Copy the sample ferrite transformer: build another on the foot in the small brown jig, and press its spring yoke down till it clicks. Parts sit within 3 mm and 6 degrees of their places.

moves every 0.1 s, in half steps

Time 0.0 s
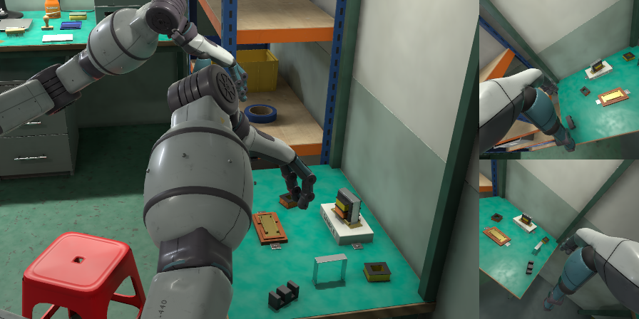C528 R515634463499600500594501534119t521486652i530630654m506630655e483625349 L490634586499600500406499465119t522514652i530370654m506370654e377641616

hold
Ri499500500m500498500
Ri497500500m500476498
Ri494500500m501446482
Ri493500499m502435454
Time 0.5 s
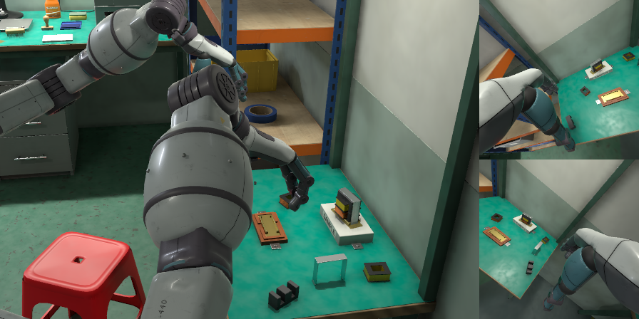C528 R515634463499600500594501534108t521486652i526630653m506600650e483625349 L490634586499600500406499465119t522514652i530370654m506370654e377641616

Rm502455449
Rm502482466
hold
Rm500498492
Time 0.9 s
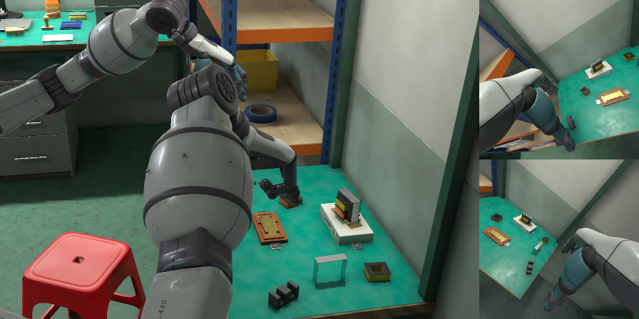C528 R515634463499600500594501534083t521486652i522626654m508555599e483625349 L490634586499600500406499465119t522514652i530370654m506370654e377641616

Ri500499500m500499494
R504512505500498500500t500503501i500496501
R509532512500496500500t500507501i499494500
R516560522500492500500t500510501i499494499
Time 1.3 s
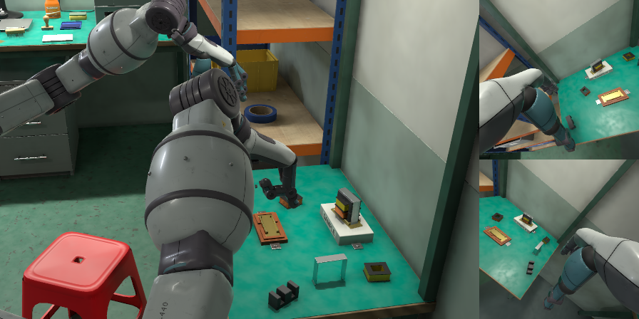C528 R516637464499600500593501536075t522490653i522617656m508554593e483626349 L490634586499600500406499465119t522514652i530370654m506370654e377641616

R525582531500488500500t500510500i500495498
R528596536500484500500t500510500e504544505
R529600539500480500500t500505500i500502499e502544501
R529602539501480498500t500505500i500499500e502548507
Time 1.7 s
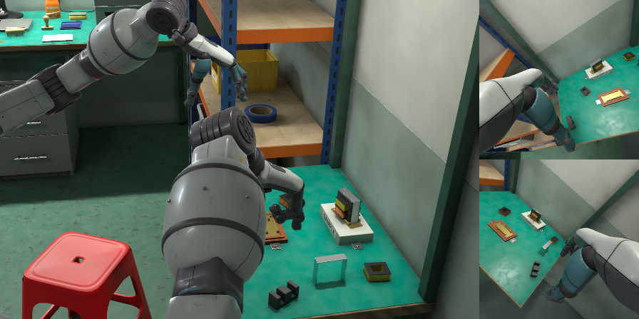C528 R522655472499600499589501546061t522502653i522613654m508554593e484635350 L490634586499600500406499465119t522514652i530370654m506370654e377641616

R529604539501478498500t500505501i500493501m500500499e503552512
R529604539503478500500t500502500i500498500m500501500e502552511
R529602539503480500500e500548510
R523596532501484498500
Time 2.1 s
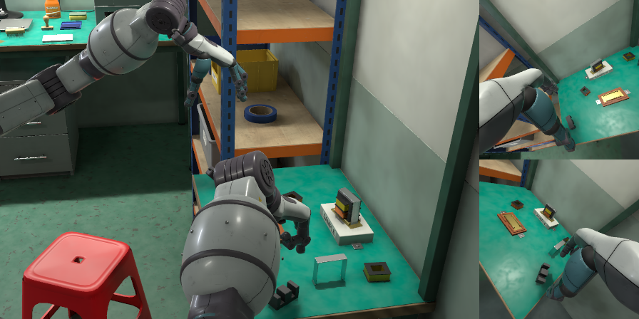C528 R528677480499600499581502559057t522505653i521610655m508555593e485645353 L490634586499600500406499465119t522514652i530370654m506370654e377641616

R519586524501488498500
R511570516503492500500m500499500
R505552506
R500532500501498498500
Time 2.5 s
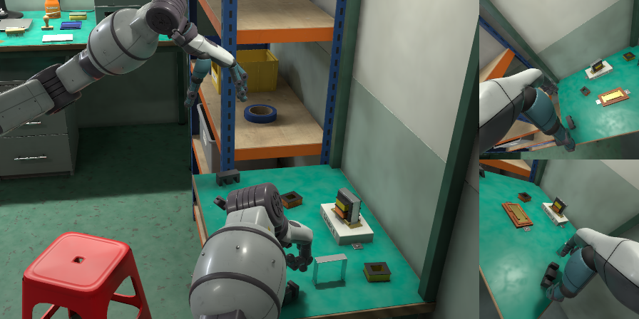C528 R530692483499600499577501564057t522505653i521611655m508554593e485653355 L490634586499600500406499465119t522514652i530370654m506370654e377641616

hold
R500502500
hold
hold
hold
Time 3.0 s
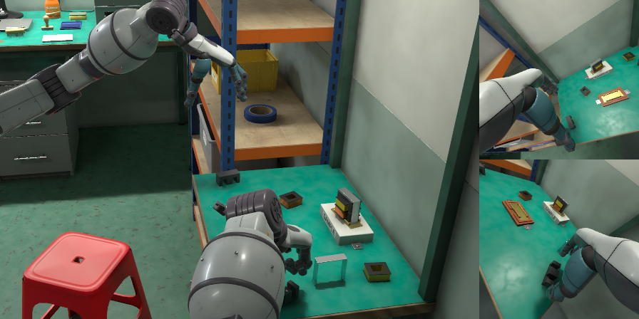C528 R530694483500600499577501564057t522505653i521611655m508554593e484654355 L490634586499600500406499465119t522514652i530370654m506370654e377641616

hold
R498508499t500502500i500498500
R498518499t500506500i500494500
R498528499t500509500i500491500e498506496
R500532500t500511500i500490500
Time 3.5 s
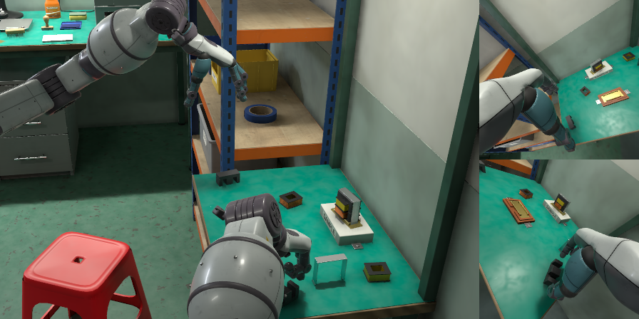C528 R530697483500600499577501564049t522510653i521605655m508554593e484655354 L490634586499600500406499465119t522514652i530370654m506370654e377641616

R500526500t500504500i500495500
R500518500t500503500i500495500
Rt500503500i500499500
Ri500501500
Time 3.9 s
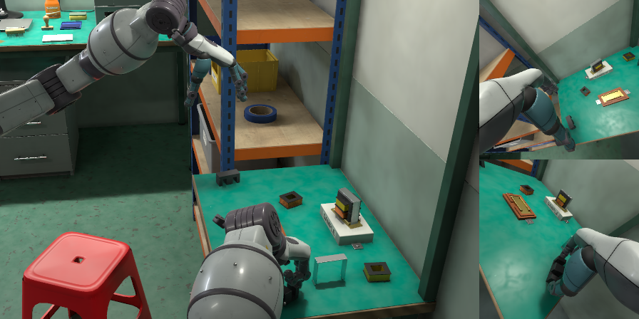C528 R530701483500600499577501564040t522516653i521600655m508554593e484657354 L490634586499600500406499465119t522514652i530370654m506370654e377641616

Rt500507500i501492500m500500498
Rt501515498i502482498m500499496
Rt501522496i503475496
Rt501521497i503477497m500500496
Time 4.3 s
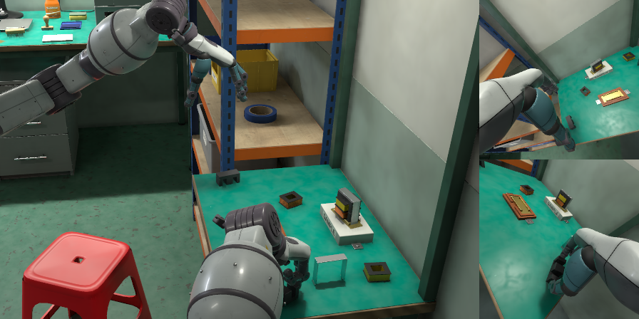C528 R530701483500600499577500564037t522518653i522598654m508553589e484657354 L490634586499600500406499465119t522514652i530370654m506370654e377641616

R500496500t501519497i502479497m500500496
R500478500t501516498i502482498m500500496
R500458507502498501500t501514498i502485498m500500496
R497448535500488500500t500511499i501488499m500500496
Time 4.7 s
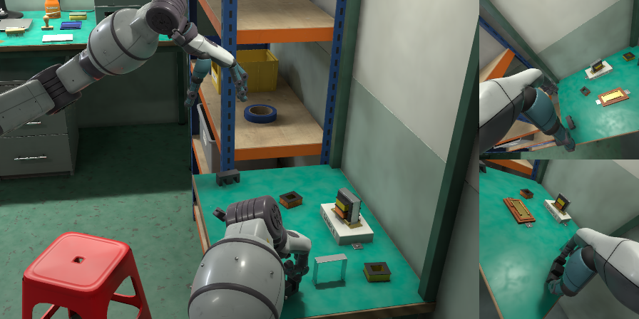C528 R530696484499600500576500565037t522518653i522597655m508554584e484655354 L490634586499600500406499465119t522514652i530370654m506370654e377641616

R494452565499476502500t500510499i501489499m500500496e525480553
R494468585499468502500i501490499e529484569
R496482586500464500500t500509499m500501498e524492568
R493492580501462498500m500502498e521496565
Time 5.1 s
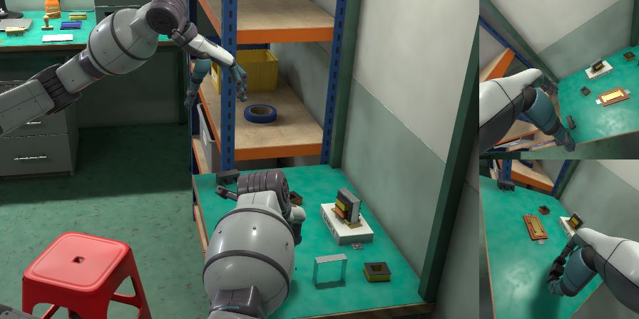C528 R529690501499600499558502582038t522517653i521598655m508554580e489652368 L490634587499600500406499465119t522514652i530370654m506370654e377641616

R495490574501462498500
R495492571501462498500
R493492570502462501500t501511499
R493494570502464501500
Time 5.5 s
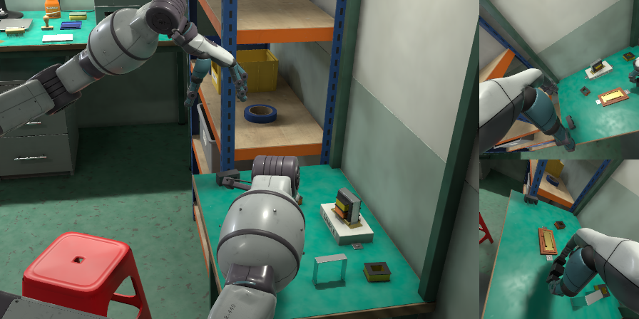C528 R527689516499600499533501594039t522517653i521598655m508555579e493652381 L490634586499600500406499465119t522514652i530370654m506370654e377641616

R495494571501464498500
R495494571501462498500
R494492572500462500500e507496582
R495494578500464500500e503494590
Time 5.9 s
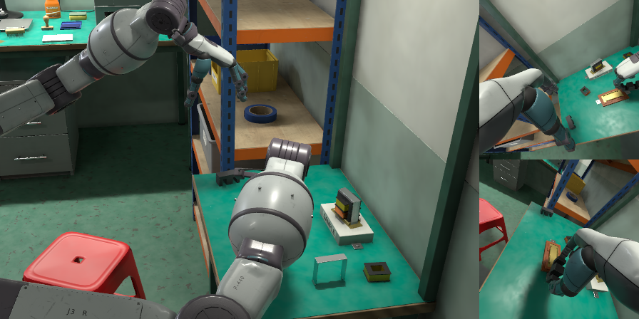C528 R526688532500600499506501600039t522517653i521598655m508555579e495653398 L490634586499600500406499465119t522514652i530370654m506370654e377641616

R494496582501464498500e500494597
R493502580501468498500e495498594
R495508571501474498500e493500587
R497516545500484500500
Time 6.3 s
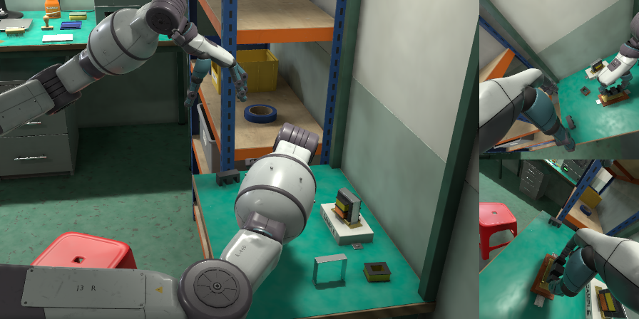C528 R525689548500600499484501599039t522517653i521598655m508555579e494652418 L490634587499600500406499465119t522514652i530370654m506370654e377641616

R498522516
R500518500501498498500
R501510498
R500504500
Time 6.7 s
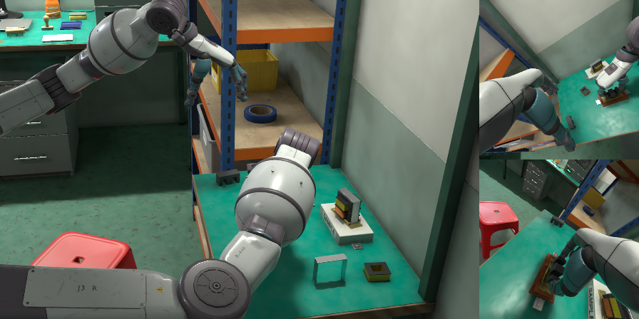C528 R525693548500600500482501598039t522517653i521598655m508555579e493654420 L490634586499600500406499465119t522514652i530370654m506370654e377641616

hold
hold
hold
hold
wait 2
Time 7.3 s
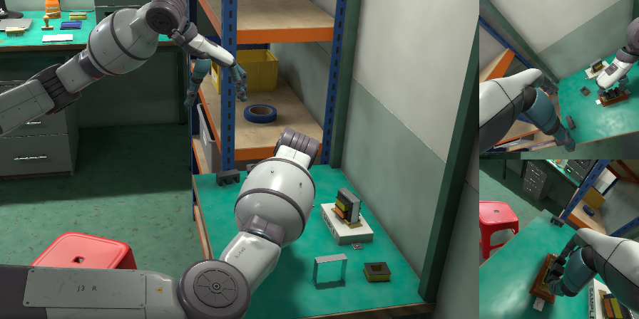C528 R525693548500600500482501598039t522517653i521598655m508555579e493655420 L490634586499600500406499465119t522514652i530370654m506370654e377641616

R500502503500498503500
R500504503499498504500
R500508503
R500510500
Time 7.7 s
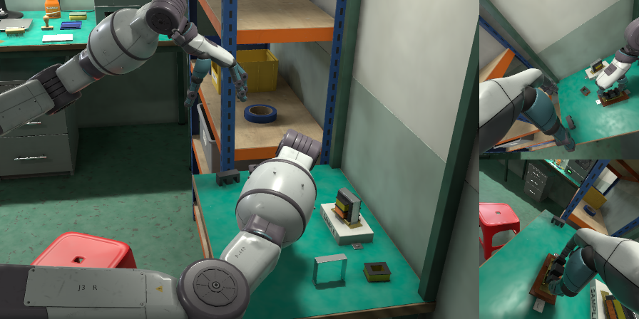C528 R525694549498600499481500598039t522517653i521598655m508555579e493655422 L490634587499600500406499465119t522514652i530370654m506370654e377641616

R501514498
R501514498
R500512500
R500510500
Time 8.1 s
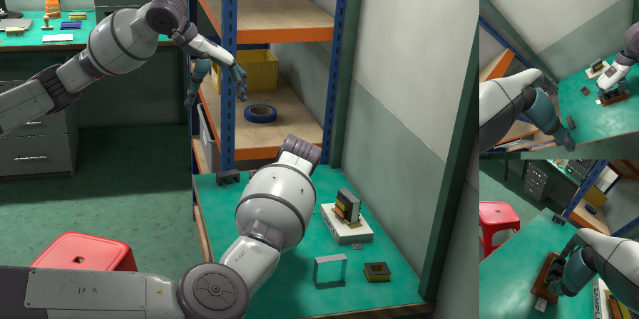C528 R525697549498600499481500598039t522517653i521598655m508555579e493657421 L490634586499600500406499465119t522514652i530370654m506370654e377641616

R500506500
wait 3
Rt501505500i501495500
R500500500t499500500i500499500
Rt500499500i500501500
hold
R500500500t500499500i500501500
Rt500499500i500501500
Rt500495500i500505500m500500501
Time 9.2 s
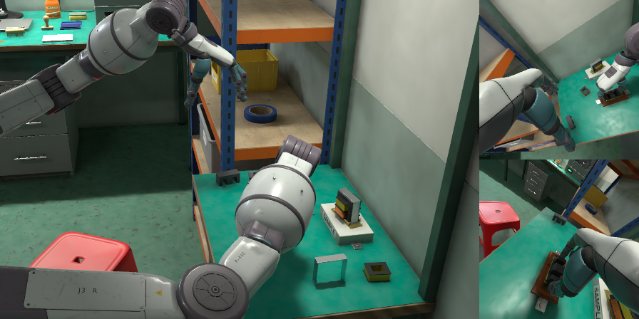C528 R525698549499600499481500598043t522515653i521600655m508555579e492657421 L490634586499600500406499465119t522514652i530370654m506370654e377641616

Rt500494500i500507500m500499506
Rm500500507
Rm500500507
R500496500m500500507
